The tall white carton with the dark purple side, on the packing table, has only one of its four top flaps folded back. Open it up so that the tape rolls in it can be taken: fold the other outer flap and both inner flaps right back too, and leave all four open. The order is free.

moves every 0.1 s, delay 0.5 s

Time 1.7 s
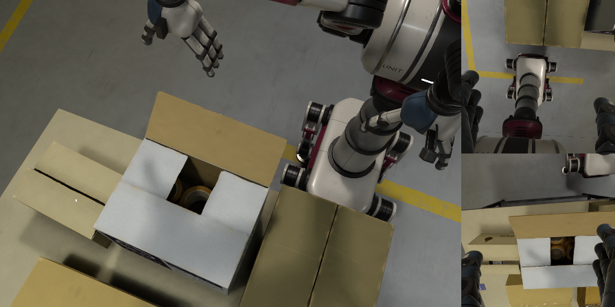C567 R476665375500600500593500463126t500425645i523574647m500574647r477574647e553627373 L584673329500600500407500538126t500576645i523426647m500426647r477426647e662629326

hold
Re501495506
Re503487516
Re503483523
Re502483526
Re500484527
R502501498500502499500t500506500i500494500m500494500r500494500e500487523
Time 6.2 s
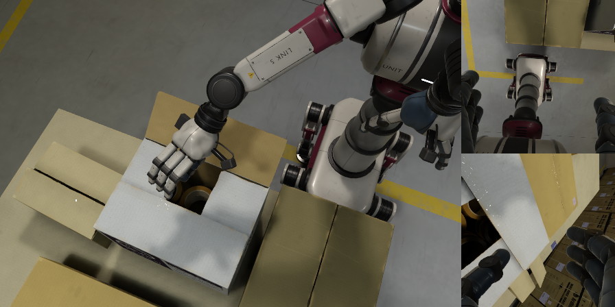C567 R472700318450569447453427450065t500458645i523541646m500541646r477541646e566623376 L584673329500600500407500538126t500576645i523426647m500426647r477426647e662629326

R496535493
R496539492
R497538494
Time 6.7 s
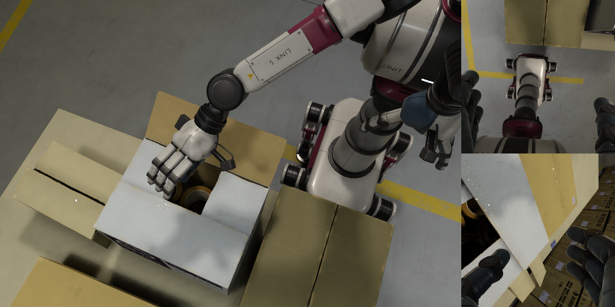C567 R471701318450568447453427450065t500458645i523541646m500541646r477541646e565623375 L584673329500600500407500538126t500576645i523426647m500426647r477426647e662629326

R498525494
R496519491e492513490
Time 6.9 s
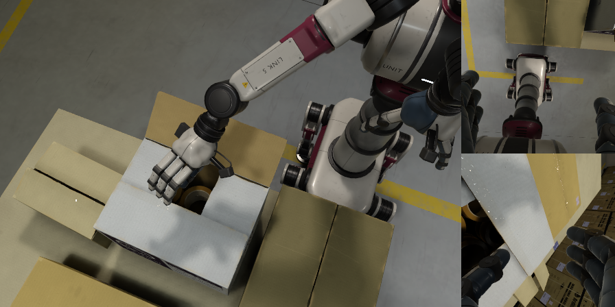C567 R471708316450568447453427450065t500458645i523541646m500541646r477541646e561626373 L584673329500600500407500538126t500576645i523426647m500426647r477426647e662629326

R494514488e489509494
R493507485e489506497
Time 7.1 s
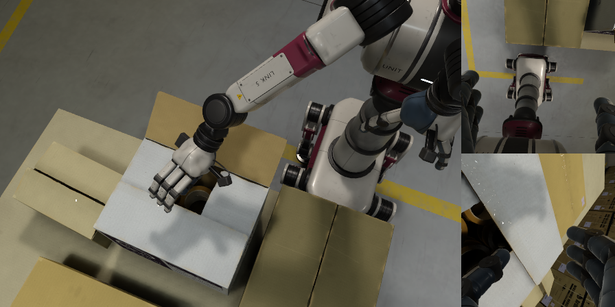C567 R470719315450569447453427450065t500458645i523541646m500541646r477541646e559633365 L584673329500600500407500538126t500576645i523426647m500426647r477426647e662629326

R493500483e489502501
R494490485e488494508
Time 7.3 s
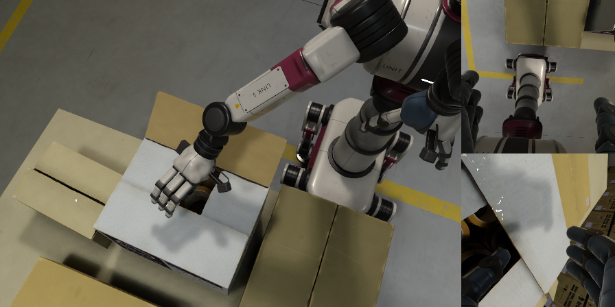C567 R470724314450569447453427450065t500458645i523541646m500541646r477541646e559635363 L584673329500600500407500538126t500576645i523426647m500426647r477426647e662629326

R495481488e488487515
R496473490498501502500e492483518
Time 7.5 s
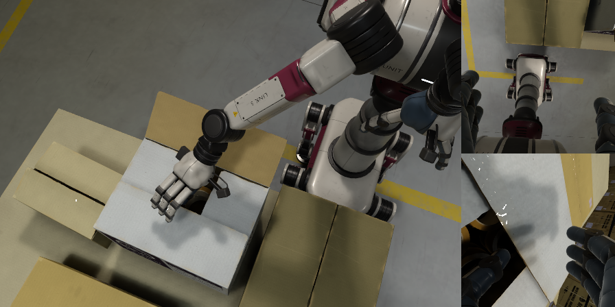C567 R468729311450568447453427450065t500458645i523541646m500541646r477541646e556639360 L584673329500600500407500538126t500576645i523426647m500426647r477426647e662629326

R497467491497500503500e496483518
R496463488495500504500e503487512
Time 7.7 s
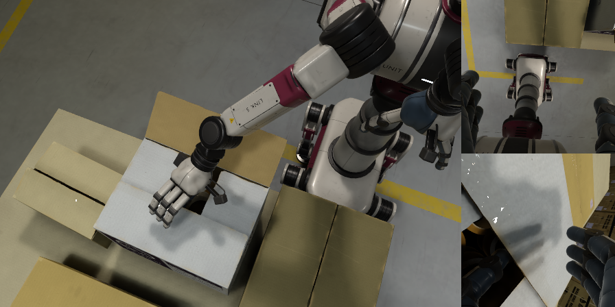C567 R467730309450568447453427450065t500458645i523541646m500541646r477541646e554639360 L584673329500600500407500538126t500576645i523426647m500426647r477426647e662629326

R493462482494500505500t500501500e506494504
R490465474493500507500e505502496
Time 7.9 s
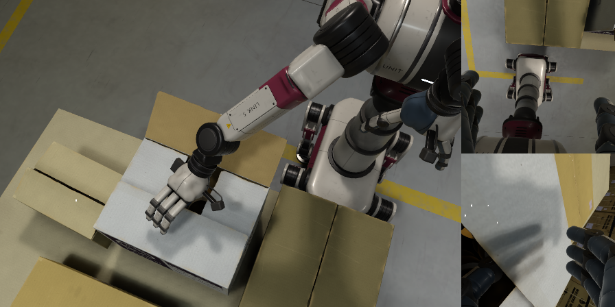C567 R466728305450569447453427450066t500457645i523541646m500541646r477541646e552639361 L584673329500600500407500538126t500576645i523426647m500426647r477426647e662629326

R488469467492500507500e503509490
R485478461492501507500t500502500
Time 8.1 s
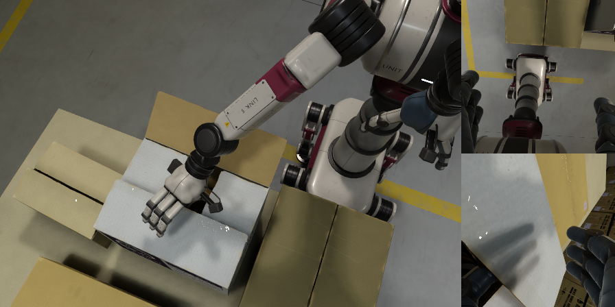C567 R465723303449567446454426451066t500457645i523541646m500541646r477541646e550635365 L584673329500600500407500538126t500576645i523426647m500426647r477426647e662629326

R483486458492503508500
R482497456492507508500
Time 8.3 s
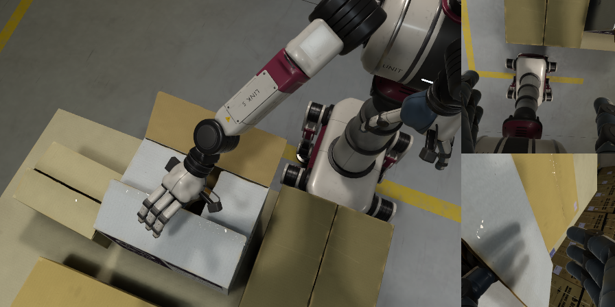C567 R464713300447563443457422454066t500457645i523541646m500541646r477541646e551632368 L584673329500600500407500538126t500576645i523426647m500426647r477426647e662629326

R483507456493509507500
R486518460496510505500t500503500
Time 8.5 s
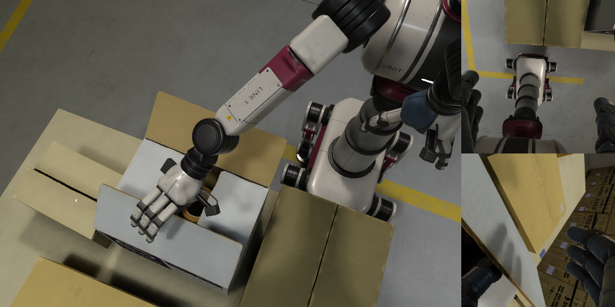C567 R462707296444559441460419457067t500456645i523541646m500541646r477541646e551632368 L584673329500600500407500538126t500576645i523426647m500426647r477426647e662629326

R487524468498509503500
R490522478499507501500
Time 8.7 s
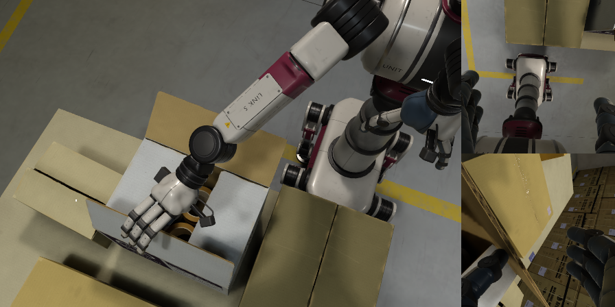C567 R459702288441553438463415462067t500456645i523541646m500541646r477541646e551635365 L584673329500600500407500538126t500576645i523426647m500426647r477426647e662629326

R494516488499505501500
R499502500500506499500
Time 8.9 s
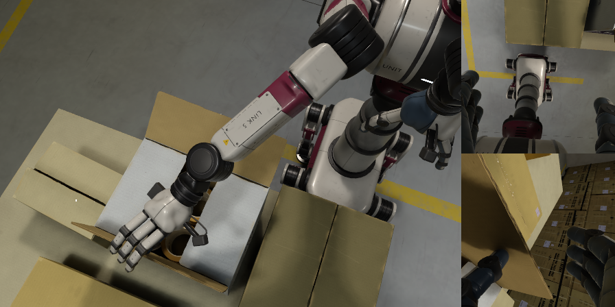C567 R455701279436546439467411468067t500456645i523541646m500541646r477541646e550643359 L584673329500600500407500538126t500576645i523426647m500426647r477426647e662629326

R504491511502508497500t500499500
R507483522503511496500t500498500
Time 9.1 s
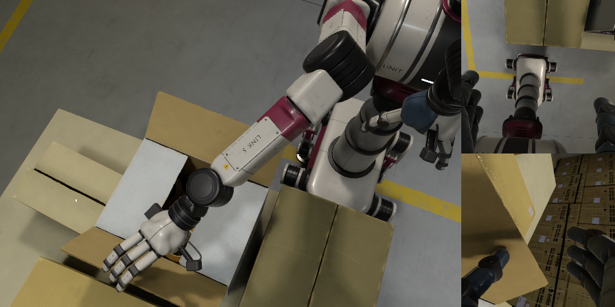C567 R452704270430542442468409473066t500457645i523541646m500541646r477541646e548652353 L584673329500600500407500538126t500576645i523426647m500426647r477426647e662629326

R510485531503513494500
R513488535503515493500e509471514
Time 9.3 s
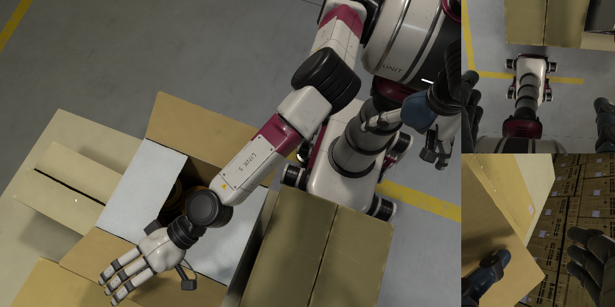C567 R449709265427541446467409475064t500459645i523541646m500541646r477541646e544659351 L584673329500600500407500538126t500576645i523426647m500426647r477426647e662629326

R513492536503515493500
R513496538503515493500
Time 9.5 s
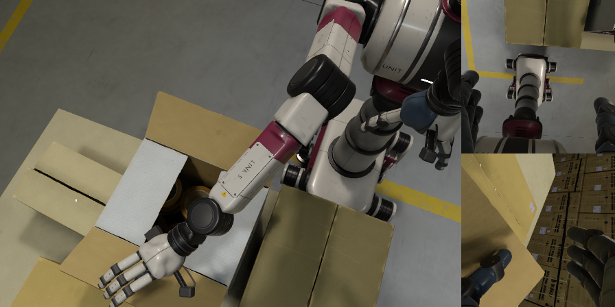C567 R449710265425542449465409477063t500460645i523541646m500541646r477541646e543660351 L584673329500600500407500538126t500576645i523426647m500426647r477426647e662629326

R513499539503515493500e506479513
R513502539503515492500
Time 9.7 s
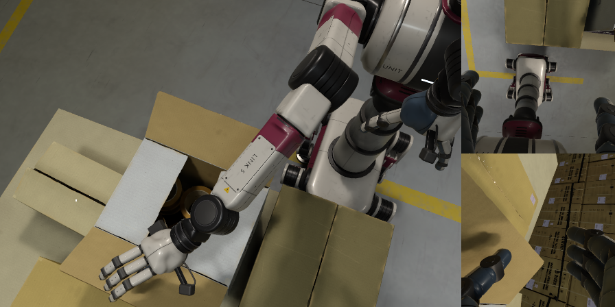C567 R450707269422545456461411478064t500459645i523541646m500541646r477541646e544655353 L584673329500600500407500538126t500576645i523426647m500426647r477426647e662629326

R512505539502515492500
R512509538501515492500
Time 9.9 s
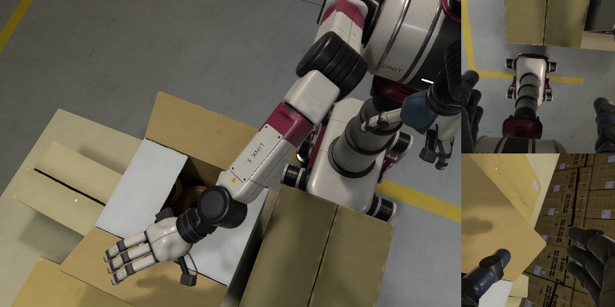C567 R453704277420549465455413481065t500458645i523541646m500541646r477541646e547649355 L584673329500600500407500538126t500576645i523426647m500426647r477426647e662629326

R512511537501515492500
R511512532501513493500
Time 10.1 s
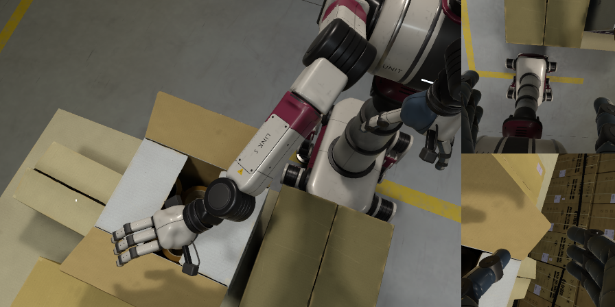C567 R455703285420553474449415485065t500458645i523541646m500541646r477541646e549644358 L584673329500600500407500538126t500576645i523426647m500426647r477426647e662629326

R508510525501510495500
R504507514501506497500
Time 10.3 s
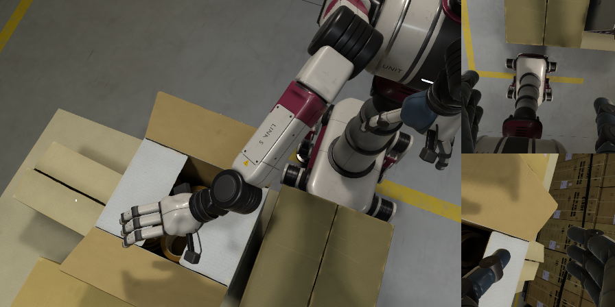C567 R458703293420558484443418489065t500458645i523541646m500541646r477541646e550640361 L584673329500600500407500538126t500576645i523426647m500426647r477426647e662629326

hold
R500501501500501499500
